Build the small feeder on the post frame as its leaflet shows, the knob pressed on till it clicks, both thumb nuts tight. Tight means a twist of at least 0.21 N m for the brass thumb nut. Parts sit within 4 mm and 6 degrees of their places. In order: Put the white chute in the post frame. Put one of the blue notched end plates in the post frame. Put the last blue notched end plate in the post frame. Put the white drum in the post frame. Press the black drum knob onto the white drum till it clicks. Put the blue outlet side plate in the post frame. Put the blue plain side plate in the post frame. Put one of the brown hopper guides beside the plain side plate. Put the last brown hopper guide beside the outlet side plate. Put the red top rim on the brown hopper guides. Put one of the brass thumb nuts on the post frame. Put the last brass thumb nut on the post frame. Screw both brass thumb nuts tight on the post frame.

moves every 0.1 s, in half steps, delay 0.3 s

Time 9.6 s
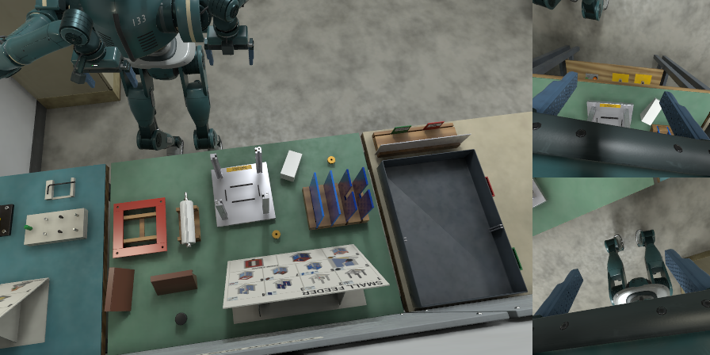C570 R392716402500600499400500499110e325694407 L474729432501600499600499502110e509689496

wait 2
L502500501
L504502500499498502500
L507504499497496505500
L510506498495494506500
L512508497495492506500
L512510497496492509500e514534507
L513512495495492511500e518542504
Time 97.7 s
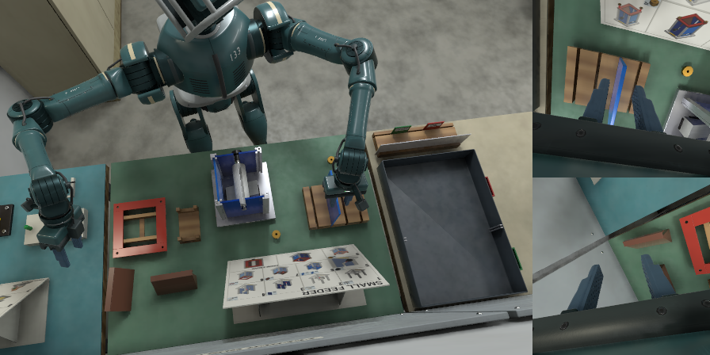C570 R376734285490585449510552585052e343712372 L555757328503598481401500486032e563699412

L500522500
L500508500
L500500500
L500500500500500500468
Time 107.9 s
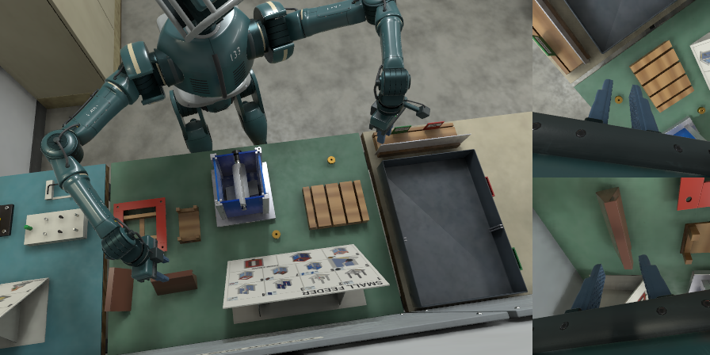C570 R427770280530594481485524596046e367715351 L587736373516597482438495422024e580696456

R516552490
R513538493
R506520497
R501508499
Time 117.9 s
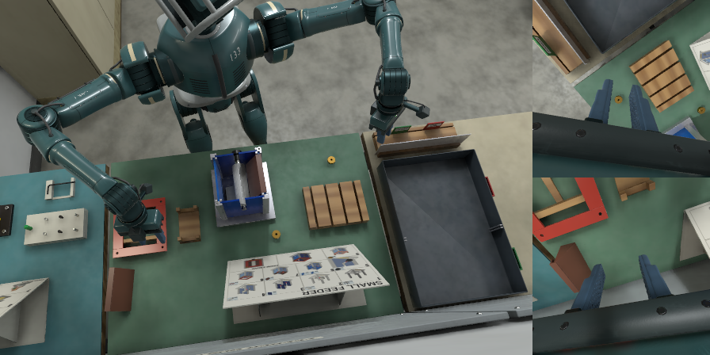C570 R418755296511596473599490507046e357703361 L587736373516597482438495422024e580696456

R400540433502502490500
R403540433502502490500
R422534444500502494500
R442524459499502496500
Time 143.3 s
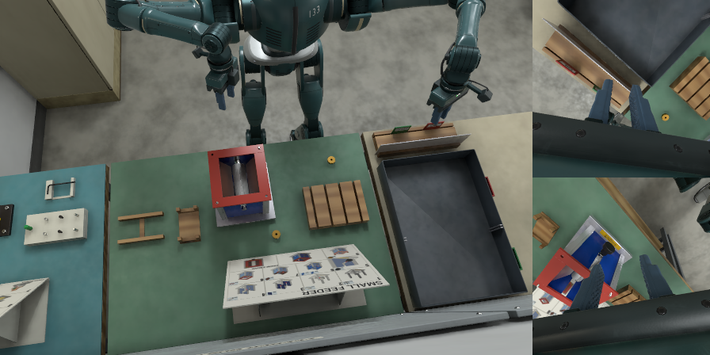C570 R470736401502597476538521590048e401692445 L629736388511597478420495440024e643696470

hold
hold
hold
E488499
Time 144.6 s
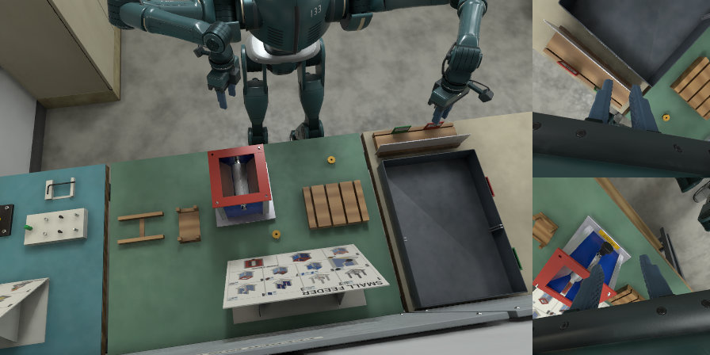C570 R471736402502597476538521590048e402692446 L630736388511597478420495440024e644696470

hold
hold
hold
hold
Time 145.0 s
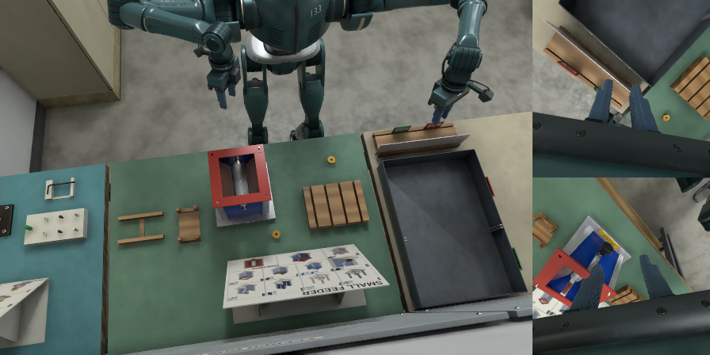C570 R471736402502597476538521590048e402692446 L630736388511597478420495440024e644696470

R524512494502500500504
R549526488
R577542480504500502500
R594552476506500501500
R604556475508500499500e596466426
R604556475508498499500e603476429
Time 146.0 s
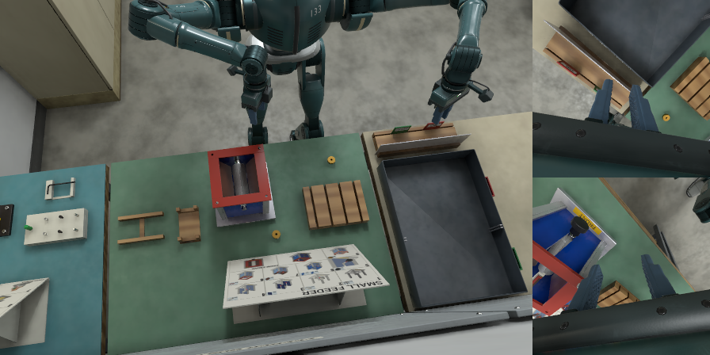C570 R496749395501598482538516591052e425683428 L630736388511597478420496440024e644696470

R606556475510498499500
R608558473508500499500e613542461
R606556473508500499500e612546471
R606556473508498499500
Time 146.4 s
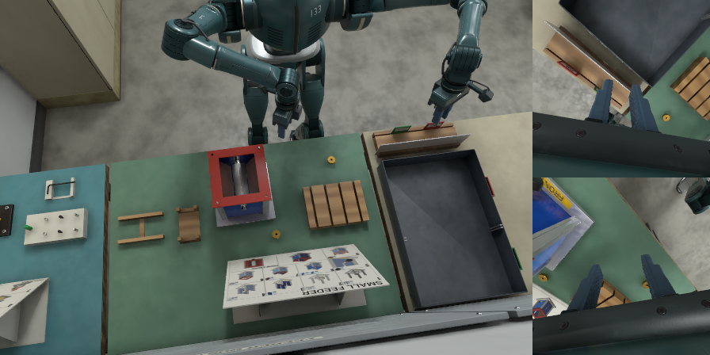C570 R517761390501599490537509592052e447687414 L630736388511597478420496440024e644696470

R604556473506498500500
R600554474504500500500
R583542479504500500500
R563532485
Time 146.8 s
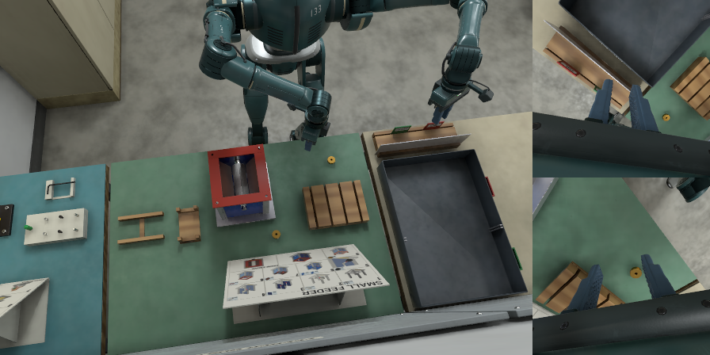C570 R540773385500600497537503593052e471697407 L630736388511597478420496440024e644696470

R533516489
hold
R500500498
hold
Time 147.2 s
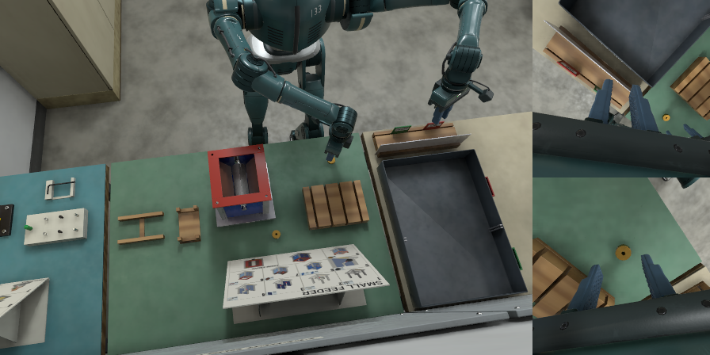C570 R557783381500600500536500593052e490710408 L630736388511597478420496440024e644696470

R500504500
R500524500
R498546502502500500500
R498562502
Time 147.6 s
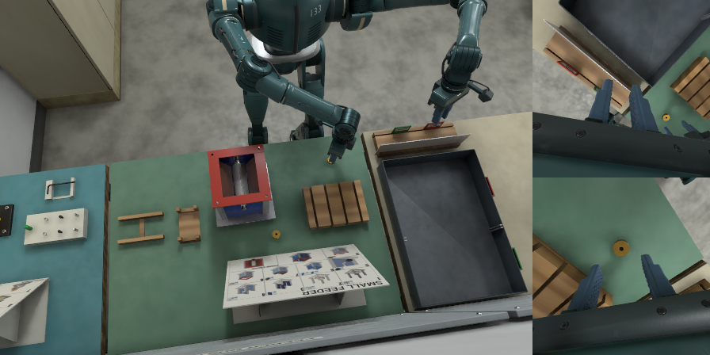C570 R558783380500600500536500593052e491711408 L630736388511597478420495440024e644696470

R500568502
R500558502
R500540500
R500520500
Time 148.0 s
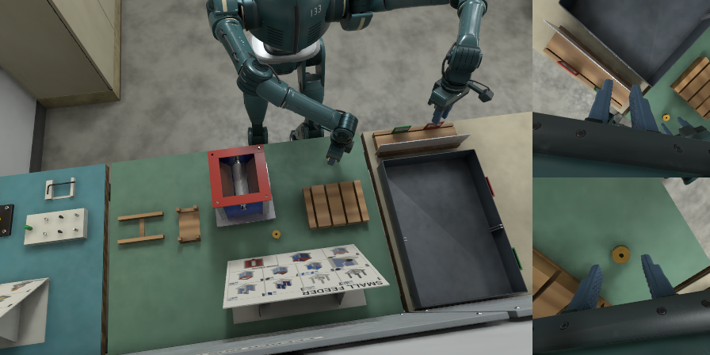C570 R558791380500600500536500593052e492715407 L630736388511597478420495440024e644696470

R500508500
hold
R500500500500502500460
R500500500500502500460
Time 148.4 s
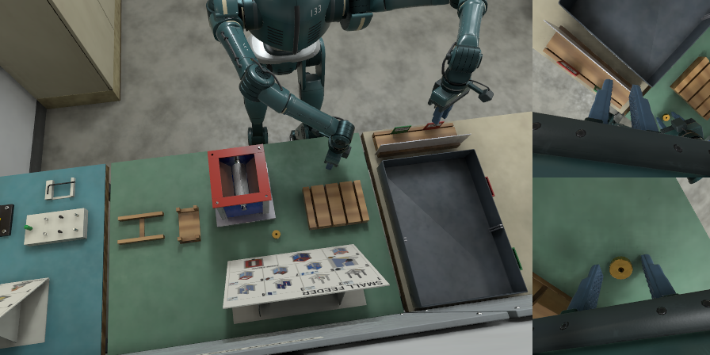C570 R558801381500600500536500593052e493721407 L630736388511597478420495440024e644696470

R500500500500500500460
R500500500500500500460
hold
hold
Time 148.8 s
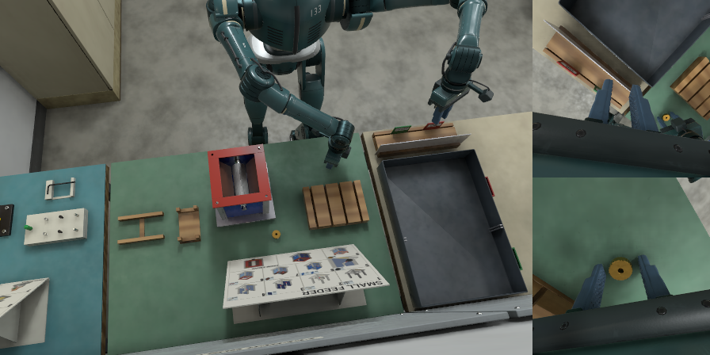C570 R558801381500600500537500593040e493721407 L630736388511597478420495440024e644696470

hold
hold
R498472498498490498500
R492444497498478498500
R475418494496458498500
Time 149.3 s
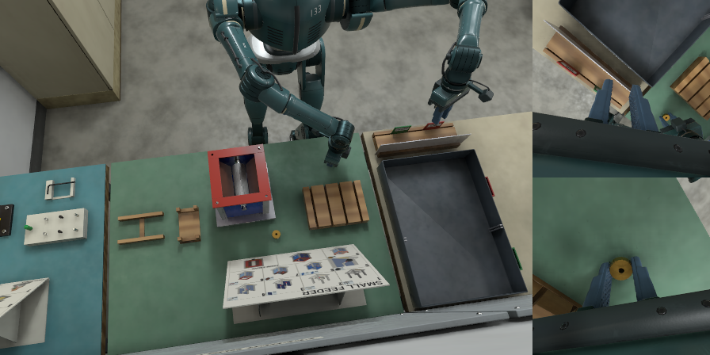C570 R558801380500600500537500593027e493721407 L630736388511597478420495440024e644696470

R461408493494438499500e443436495
R455408492490428497500e436432497
R453418492490426499500
R455428492490426501500
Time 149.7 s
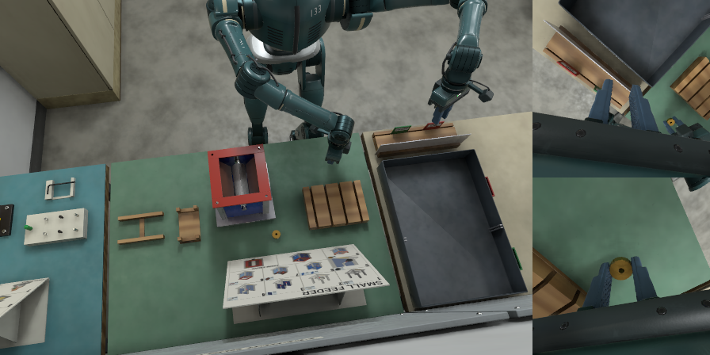C570 R556791380501600499522501598027e489714406 L630736388511597478420495440024e644696470

R457434490490426503500
R459438491488426503500
R461440491488426503500
R459440491488426505500
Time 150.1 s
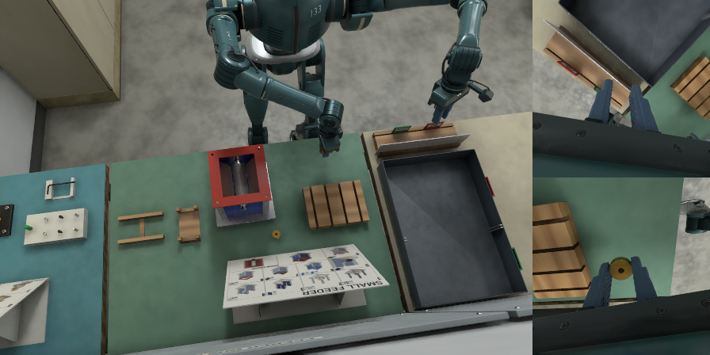C570 R547773378505600492470509595027e475703406 L630736388511597478420495440024e644696470

R457438492486426505500
R455434492487426507500
R453430490487426507500e447476516
R449422488485428509500
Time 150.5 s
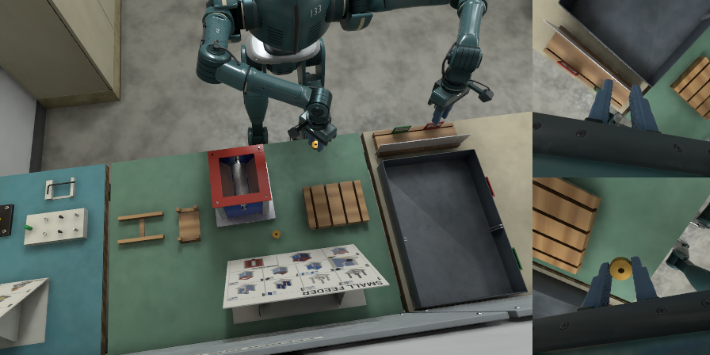C570 R538761376507599487426514565027e464698407 L630736388511597478420495440024e644696470

R445416489485430509500
R451426492489444509500
R463444493493460507500
R482468496494478504500
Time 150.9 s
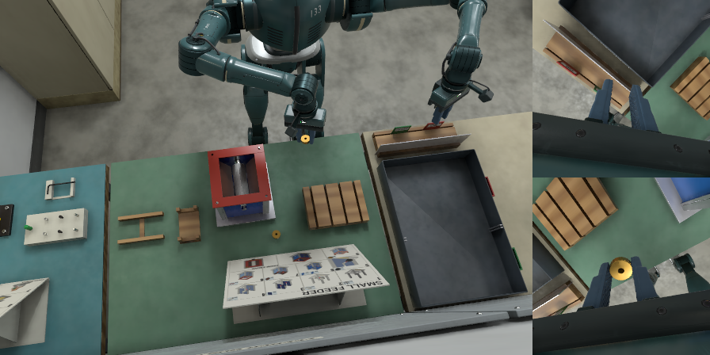C570 R528746374511598481402514517027e452693410 L630736388511597478420495440024e644696470

hold
R500500500
hold
B501500499
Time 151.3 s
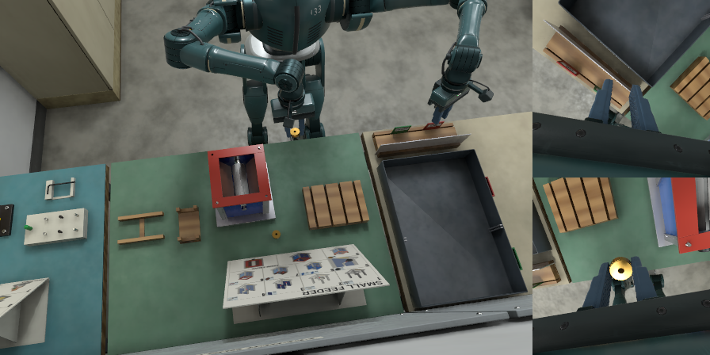C570 R520734373512597478401509486027e445691412 L630736388511597478420495440024e644696470

B509498491
B522496477
B538493462
B550490450
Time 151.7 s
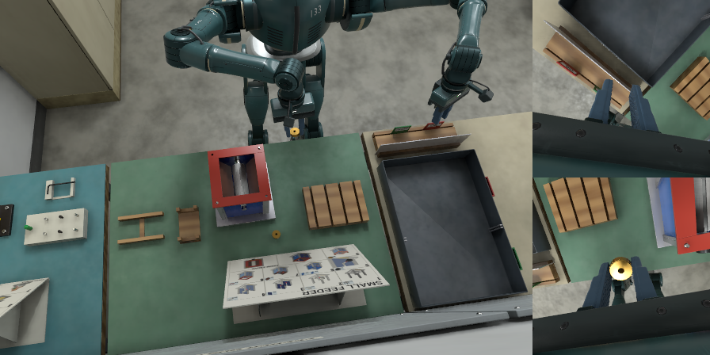C570 R520734373512597478401509486027e445691412 L629736387511597478420495440024e644696470

B556488443
B555488442
B550490448
B539492460
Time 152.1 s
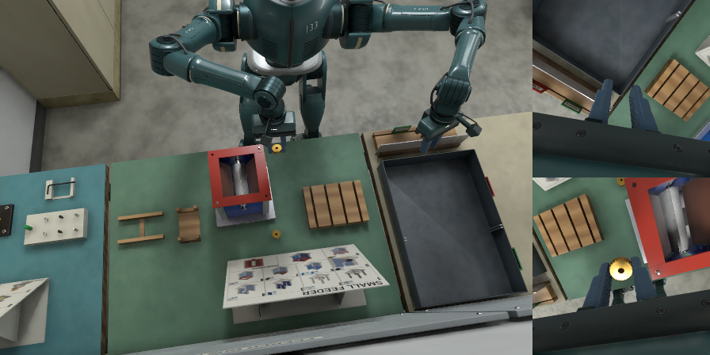C570 R504734357509597477400509497027e436691406 L615736358508597477414495450024e640696444

B525495474
hold
hold
hold
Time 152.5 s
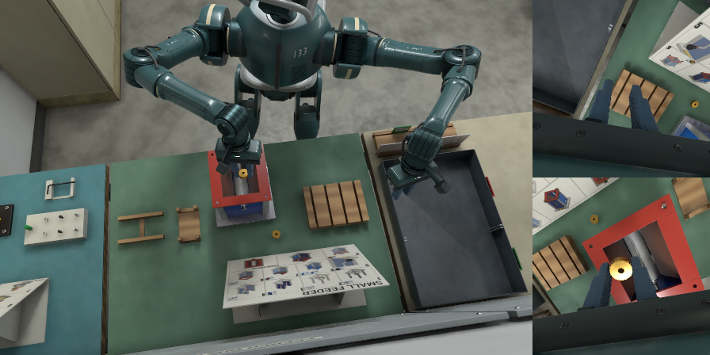C570 R483734340506597476401509511027e421691398 L592736326505597477408496462024e628696406

hold
hold
hold
hold
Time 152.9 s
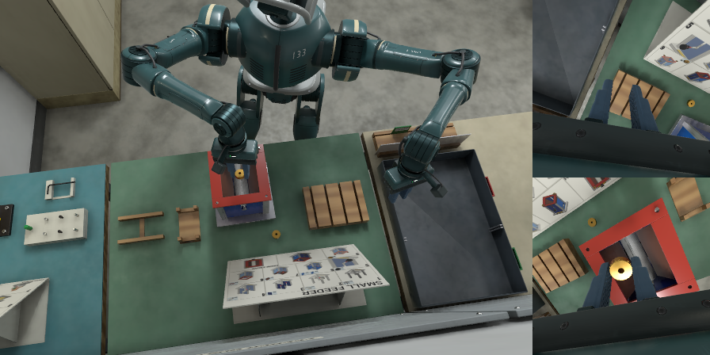C570 R482733340506597476401509512027e419691398 L591736326505597476407495463024e626696401

hold
hold
R475502479509508501500
R449508459518518502500
R428522441529528502500
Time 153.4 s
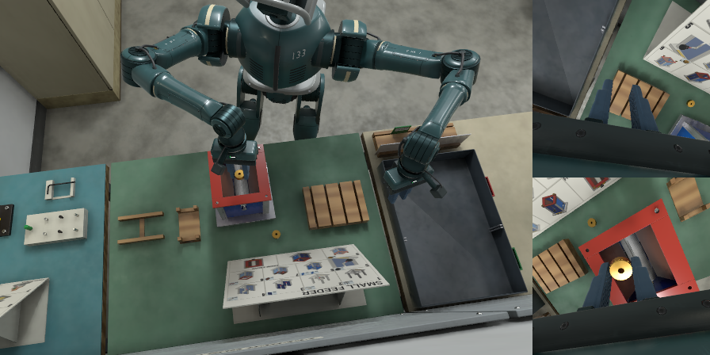C570 R482734340506597476401509512027e419691398 L591736326505597476407495463024e626696401

R422534439534532505500
R441540454527526505500
R467538474514514503500
R488522491
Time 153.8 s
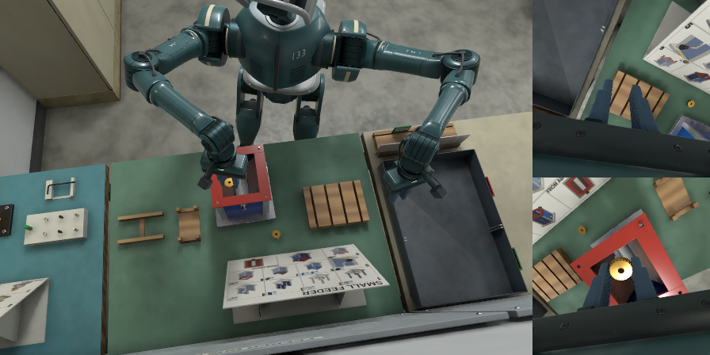C570 R473736333503599487403506524027e421694395 L591736326505597476407495463024e626696401

R497508499
R500500500500500500500
hold
hold
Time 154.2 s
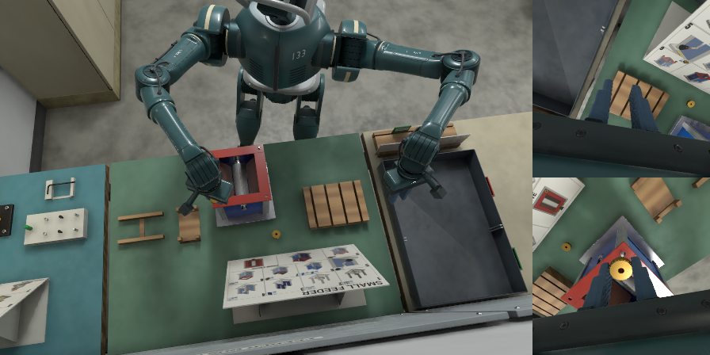C570 R464743326500600500407500536027e426699390 L591736325505597476407495463024e626696401

R500500500
R500504500
R501508502
R501512502500502500500
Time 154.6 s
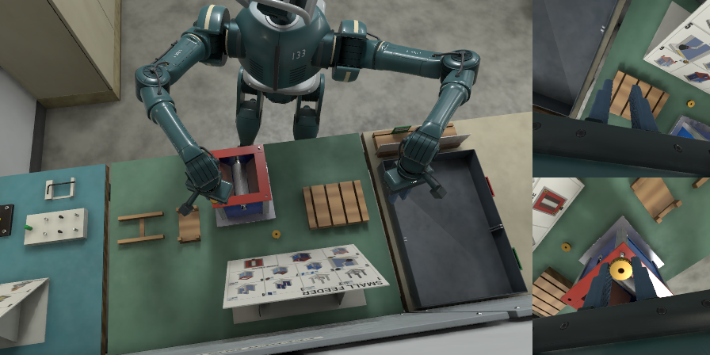C570 R464743326500600500407500536027e426699390 L591736325505597476407495463024e626696401

R501512502
R501512502
R499510503
R499512503
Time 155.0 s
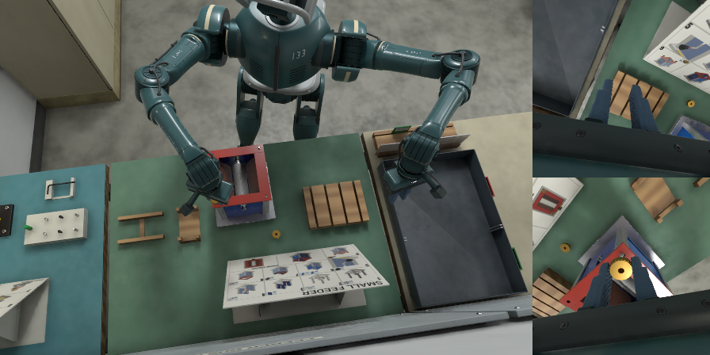C570 R464745326500600500407500537027e426699390 L591736325505597476407495463024e626696401

R501512502
R501512502
R500510500
R500512500
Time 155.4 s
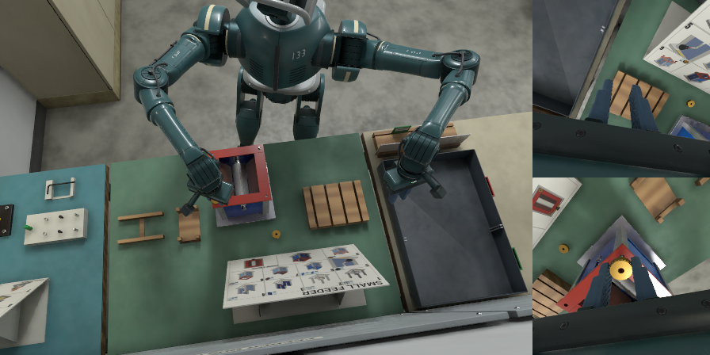C570 R464747327500600500407500537027e425700390 L591736325505597476407495463024e626696401

R500512500
R500512500
R500512500
R501512502
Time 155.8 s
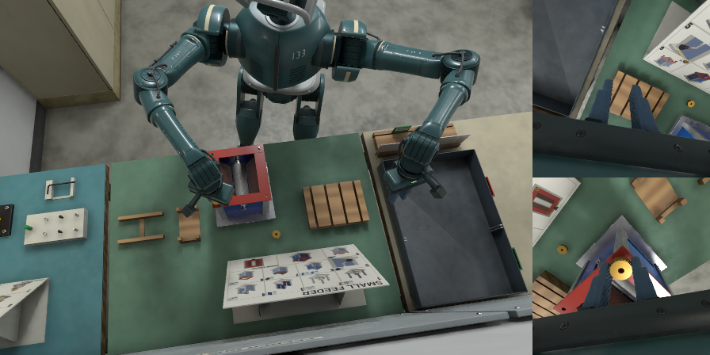C570 R464750327500600500407500537027e424701390 L591736325505597476407495463024e626696401

R501510502
hold
R501500502
hold
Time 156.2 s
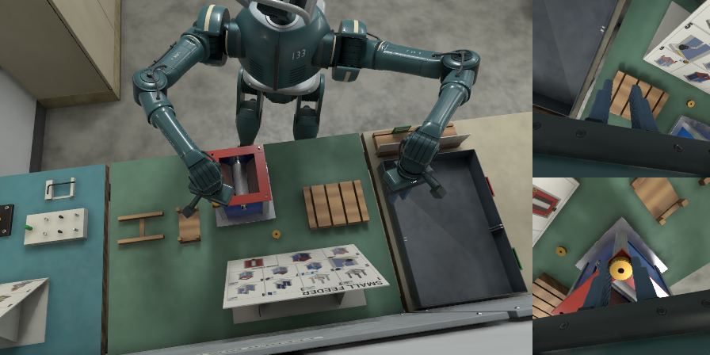C570 R464751327500600500407500537027e424702390 L591736325505597476407495463024e626696401

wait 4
L475514494502504499528
L447530488504510499500
L420548478506516498500
R501500504 L404556471508522497500
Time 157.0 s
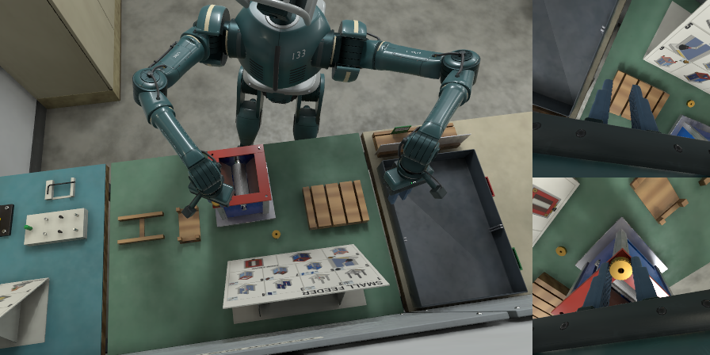C570 R464751327500600500407500537027e424702390 L590736325505597476407495463024e626696401

L395564468509528497500
L391564469511530496500e419502429
L390564474512534498500e414508433
L389564476512538498500
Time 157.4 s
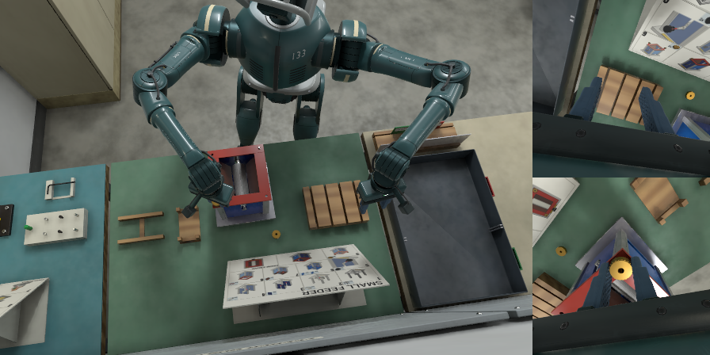C570 R464751327500600500407500537027e423702390 L573746320504598481403499475052e618695392

L389564483510538498500
L388564490511538500500
L386562497511536500500
L387562499511532500500
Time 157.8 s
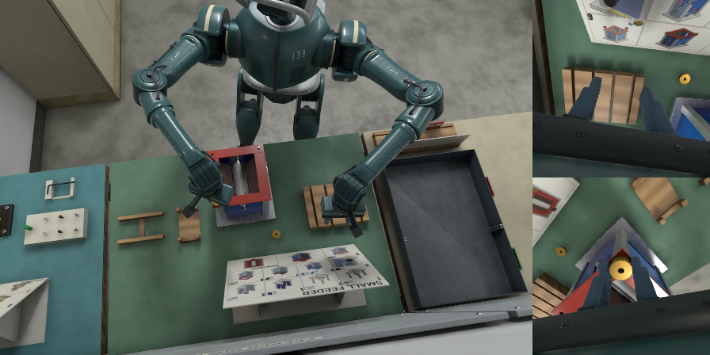C570 R464751327500600500407500537027e423702390 L550759314503599489400503500052e601697378

L389560500509528501500
L394560500507524502500
L410550499505518502500
L433536497503514501500
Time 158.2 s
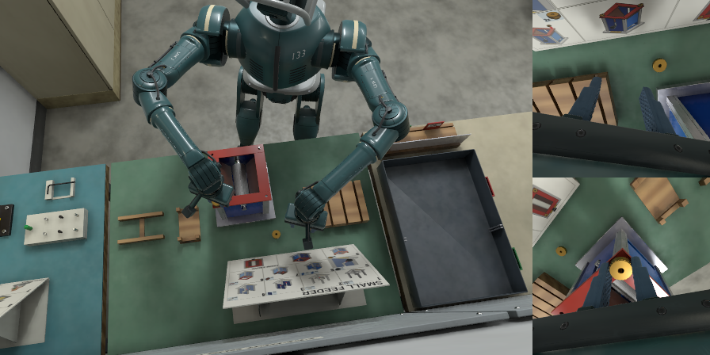C570 R464751327500600500407500537027e423702390 L527773313501600497403502525052e581706368

L465518498
hold
hold
hold
